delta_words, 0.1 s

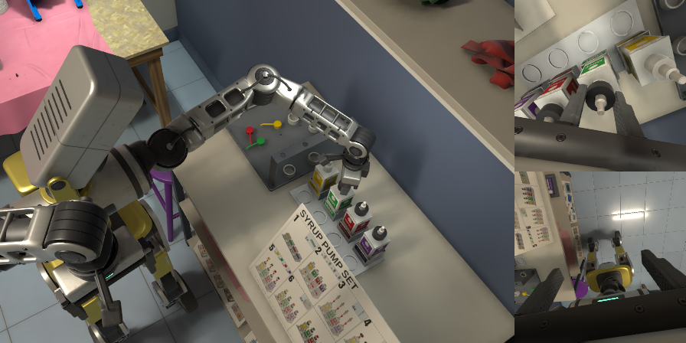R -191 716 233, 0 100 0, -79 0 -62, 110. L 299 1141 684, 1 100 0, 19 0 98, 37. Base. Camera 1302, 3 84 54, 100 -4 0

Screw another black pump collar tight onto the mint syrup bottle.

R right 0 L right 0 tipaway 0 open 16 B500500500
